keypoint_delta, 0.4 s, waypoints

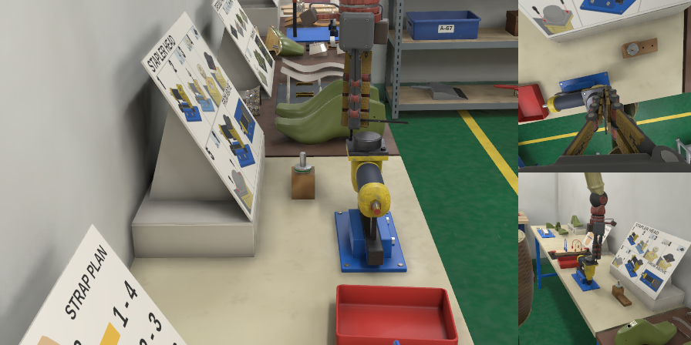R 149 365 1095, -2 100 0, 22 1 98, 3. Base. Camera 1355, -1 39 92, 100 3 0

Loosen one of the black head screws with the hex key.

R498494498494500509507500493 B500500500
